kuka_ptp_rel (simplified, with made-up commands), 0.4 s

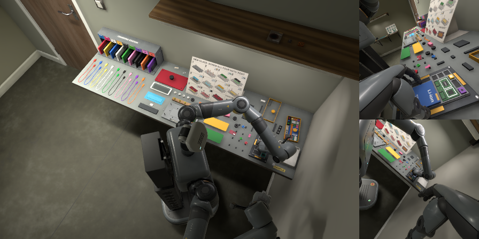R joints 96 141 -62 125 -44 91 144, 276 -318 1179, -4 -24 -97, 65 73 -21, 96, tips 17 -13 122, 29 106 123, 6 107 125, -18 107 121. L joints 93 22 -96 75 113 -105 -139, 525 50 837, 14 19 -97, 85 -52 2, 40, tips 16 -6 124, 27 -81 125, 6 -45 64, -13 -42 57. Torso joints 578. Base. Camera 14 -427 2304, 2 48 -88, 98 -19 -8

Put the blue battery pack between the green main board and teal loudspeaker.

L: PTP_REL {A1 -0.01, A2 -0.04, A3 0.00, A4 -0.07, A5 -0.01, A6 -0.01, A7 -0.04}
L: GRIP(34.1)
L: SET_thumb({thumb_x 1.0, thumb_y -3.2, thumb_z 0.0})
L: SET_index({index_x 0.2, index_y 5.9, index_z 0.2})
L: SET_middle({middle_x 0.0, middle_y 1.0, middle_z 11.1})
L: SET_ring({ring_x -0.2, ring_y 1.2, ring_z 9.6})
